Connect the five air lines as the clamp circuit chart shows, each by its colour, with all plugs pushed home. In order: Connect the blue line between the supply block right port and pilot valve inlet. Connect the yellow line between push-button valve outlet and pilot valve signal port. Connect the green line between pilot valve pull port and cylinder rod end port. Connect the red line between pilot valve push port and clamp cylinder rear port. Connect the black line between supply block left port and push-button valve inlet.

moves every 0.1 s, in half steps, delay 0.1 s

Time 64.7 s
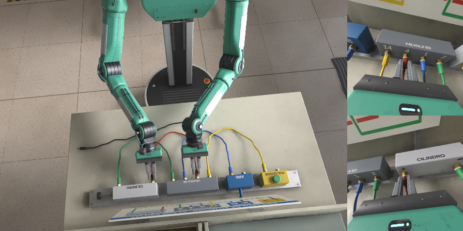C565 R465817319509556417401500489012e414788446 L516819326508558419400501491012e560787451

hold
hold
R500498514502500501521 L503498507501500498521
hold
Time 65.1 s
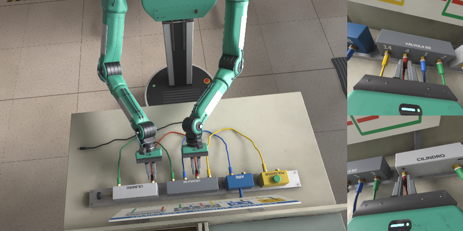C565 R465817320509556417401500489020e414788447 L516819326508558419400501492020e560788451

L502496508500500500500
hold
L501500498
R503500499 L499498497e522484479
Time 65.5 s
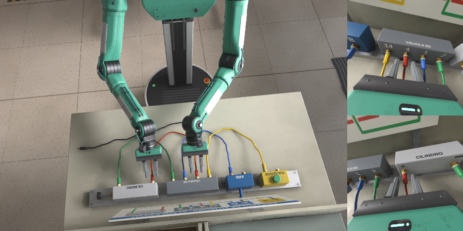C565 R465817321509556418401500490033e413788447 L516819327508558419400501492033e560788452

Le547472464
L502498504e552464460
Le548458458
Le542452456
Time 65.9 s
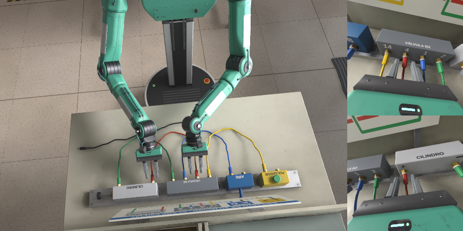C565 R465817321509556418401500489033e413788447 L516819327508557419400502491033e570781443

L501498503e537450457
Le529448457
L499498502502502501500e525446457
Le519442458
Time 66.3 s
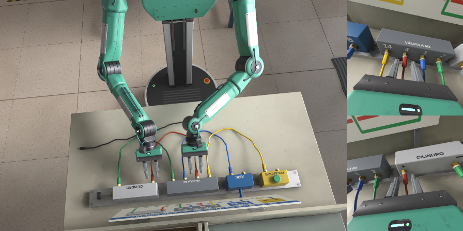C565 R465817321509556418401500489033e413788447 L516819327508557419400501491033e578770434

L499498504e514440459
Le507440461
Le502440462
L499498502e494438462
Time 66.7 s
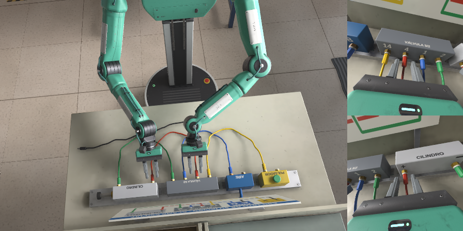C565 R465817321509556418401500489033e413788447 L516819327508557418400501492033e581756426

Le489436463
L499498504e485434465
Le480438469
L499498504e473440472
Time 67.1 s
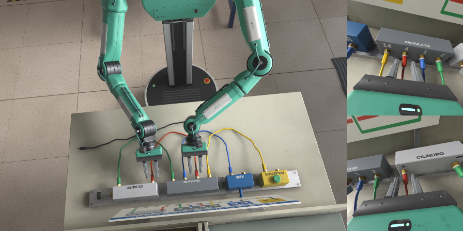C565 R465817321509556418401500489033e413788447 L516819327508557418400501492033e579742419

Le465440473
R501496503 Le463442477
R495486511 L501488513e483454486
R485472521 L504474527e507468493
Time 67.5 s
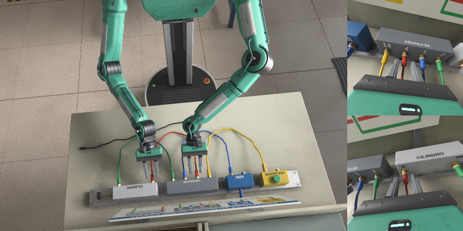C565 R464816323508556418401500490033e412788448 L516817328507557418400501492033e574729414

R469460535500504500500 L505462545503496499500
R454456546500510500500 L509456562501492498500
R447462546500520500500 L509462564500486500500
R444470539500530500500e502516528 L509472562500478500500
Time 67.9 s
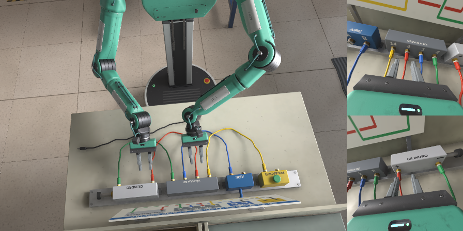C565 R454807332499556417400500501033e405789454 L518809341514558420401501484033e580723414

R451480532500534500500e520518524 L509478554500472500500
R456486528501536498500 L509482550500472500500
R456488528501538498500 L510486548500472500500
R455488527500536500500 L510488548500472500500
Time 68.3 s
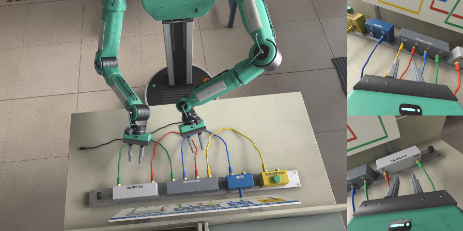C565 R444804337480557420403500524033e408793459 L520806351529558424406501466033e579723414

R456490528500536500500 L509488550500472500500
R454492529502536501500 L509490550500472500500
R455494527502536501500 L509494550500472500500
R456494525500536500500 L512494550500472500500e480510498
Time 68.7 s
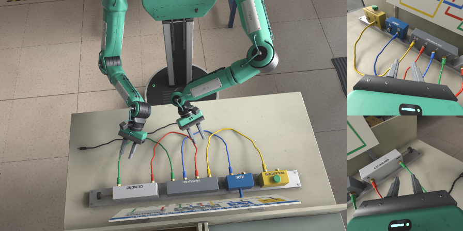C565 R434803343460557429413500549033e412795461 L521804361544558431415501447033e577726414

R453496526500536500500 L512494550500472500500e476498496
R453498526500536500500 L510496548500472500500
R455498527502536501500 L509498550500472500500
R455498527502536501500 L511500551500472500500
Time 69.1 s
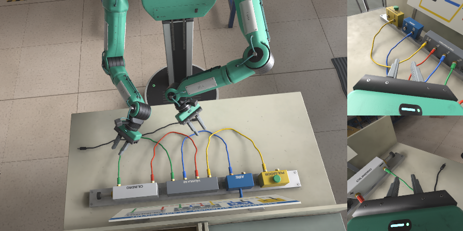C565 R422803349440558445432500573033e416796461 L524803373559558444431501428033e573727413

R455500527500536500500e522502493 L514500551501472498500
R453502526500534500500e522502493 L512502550501472498500e484512501
R454506524500534500500e517498490 L511506551500472500500e480500498
R454506524500536500500 L511506551498472499500e482496498
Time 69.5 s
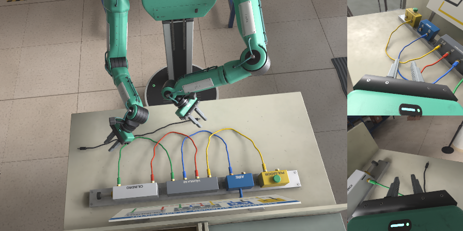C565 R413804354429558460451500587033e420797460 L526804383569557456445501416033e571730414

R452510528500536500500 L511508551500472500500e484500499
R449514528502534501500 L511514554500474500500e484500499
R448522530502528501500 L514522558500478500500e482496498
R449528528500520500500 L512528557500484500500e478492497
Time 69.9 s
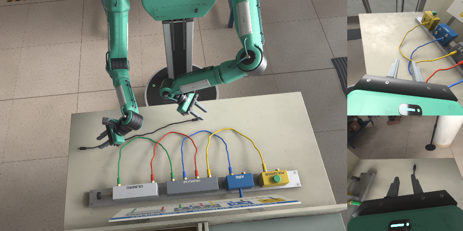C565 R402808360421558479474499597033e421796459 L528808394576557469462500407033e567729413

R460528523500512500500 L508528544500490500500e476486496
R477524516 L505524528e476486496
R490512508 L504514512e482492498
hold
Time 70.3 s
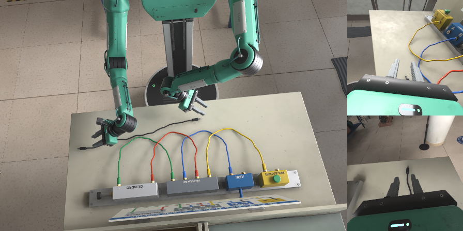C565 R395813363420558484479499598033e419797461 L530813401578557472466500406033e562727413

R503498502 L503500502
hold
R503498502
hold
hold
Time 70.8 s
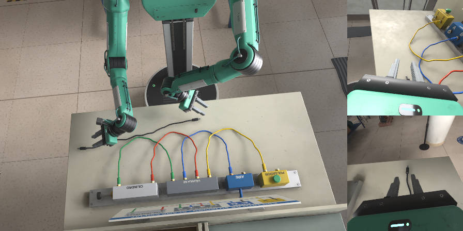C565 R396813363420558484479499598033e419797462 L530813401577557472466500406033e562727413

L499498502
R503496502
hold
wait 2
B500493500
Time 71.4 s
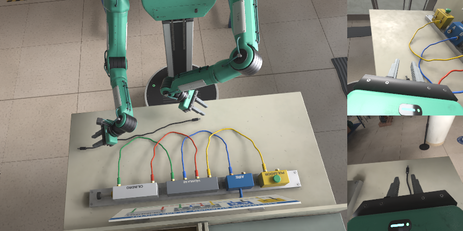C565 R396813363420558484479499598033e419797461 L529813401577557472466500406033e562727413

B500479500
B500467501
L489496502501500498500 B500464501
B500473500
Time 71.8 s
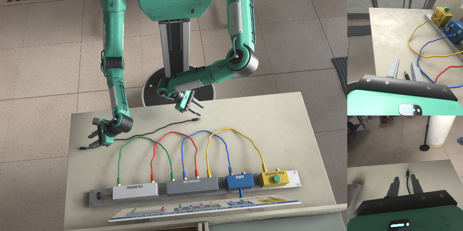C565 R387813362420558483479499598033e407797460 L520813400577557472466500406033e550727412

R503498502 B500488499
hold
hold
hold
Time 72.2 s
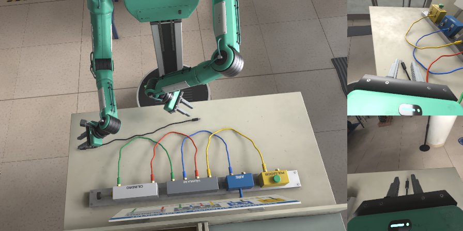C565 R381813362420558484479499598033e404797460 L515813400577557473466501406033e548727411

hold
hold
hold
hold
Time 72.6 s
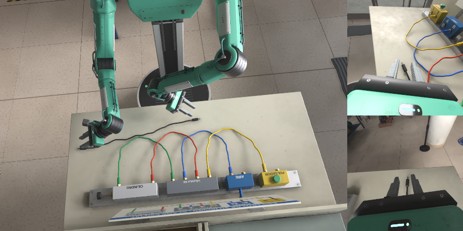C565 R380813362420558484479499598033e404797460 L514813400578557473466501406033e547727411

hold
R499518502500500500497 L508520498500504500515
R490540500 L511542495500510500500
R487556498499500502500 L515556493497514501500
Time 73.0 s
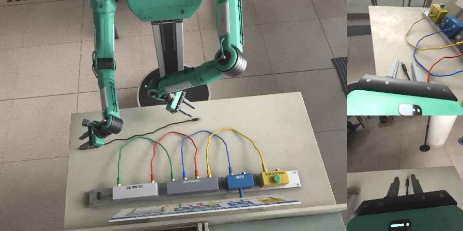C565 R380818362420558484479499598030e404798461 L516818399577557470463501407048e547729412

R488560499 L516562491497514501500
R493552500 L512554496
R497536501 L508538498
R499520502 L504524501
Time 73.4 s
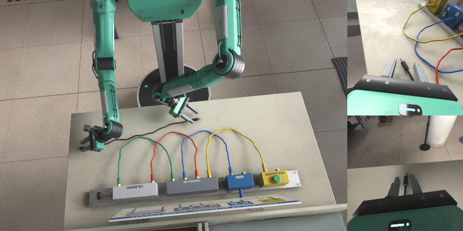C565 R378829361420557484480499598030e404798462 L518828397575557465457500410048e546736414

R501510503 L503512502
R502504501 L502504501
hold
hold
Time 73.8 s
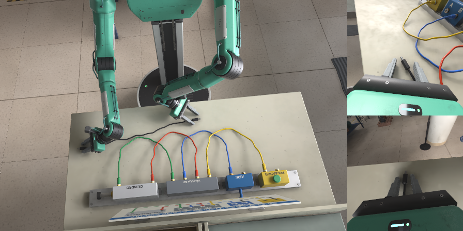C565 R377831361420557484480500598030e404798462 L518830397575556465457500410048e546737414

R502500501500500500470 L502504501499500502460
L503504502499500502460
L502504501501502503460
L501504498501500503481
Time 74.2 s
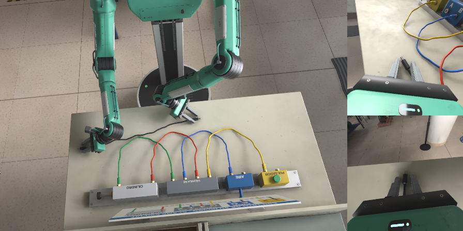C565 R377831361419557484480499598030e404798462 L518830398575556465457501410012e546737414

hold
hold
hold
hold
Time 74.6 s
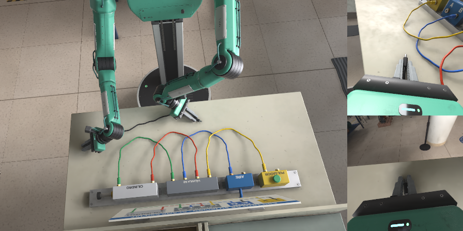C565 R377831362419557484480499598012e404798462 L518830398575556465457501410012e546737414

hold
hold
R506500499
R510500500500500500511
R509500501
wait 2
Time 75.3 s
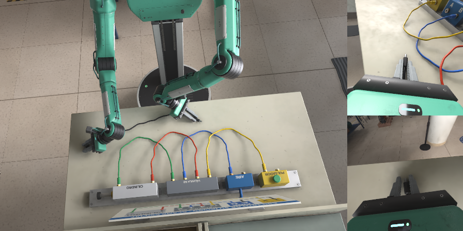C565 R379831361419557484480499598023e405798461 L518830398575556465457501410012e546737414

R505500503
R515500506
R525500505499500497500
R524500504
R515500503
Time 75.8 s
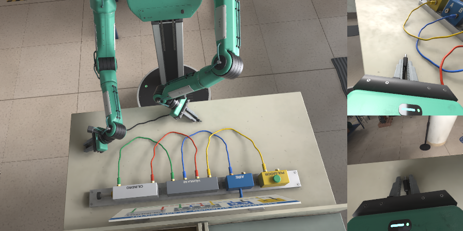C565 R382831362419557483480500598023e406798462 L518830398575556465457501410012e546737414

R509500501501500498477
R506500502
hold
hold
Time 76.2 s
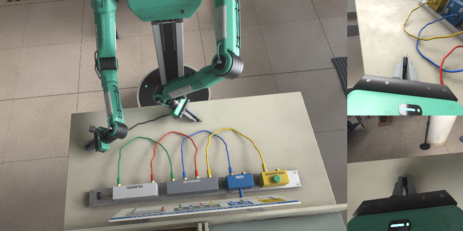C565 R382831362420557484480499598012e406798462 L518830398575556465457501410012e546737414

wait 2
R506500502
R511500502500500500511
R511500502
hold
